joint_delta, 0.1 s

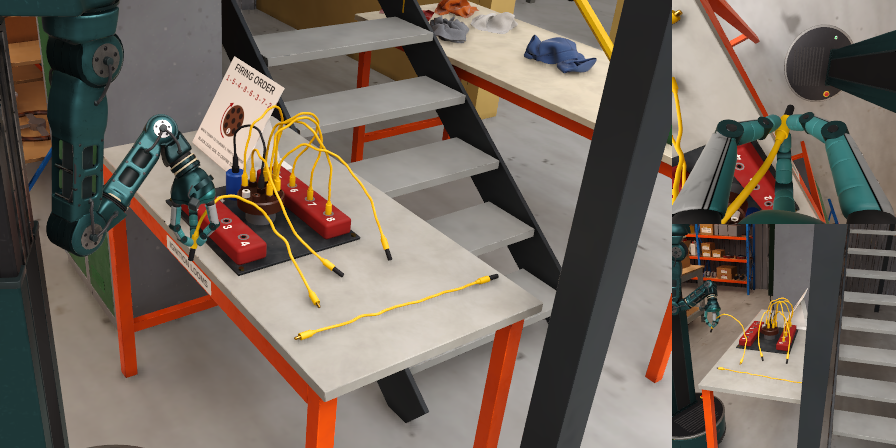R joints -46 -16 143 -45 -110 -131, 262 65 1027, 1 -9 -100, -88 47 -5, 10, tips 0 -13 151, 11 6 151, -12 7 151. Torso joints 826. Base. Camera 270 -1473 1952, 17 85 -50, 99 -16 6

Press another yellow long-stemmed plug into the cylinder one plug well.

R395499497533490572507t500523486i471483476m529481477 B500500500
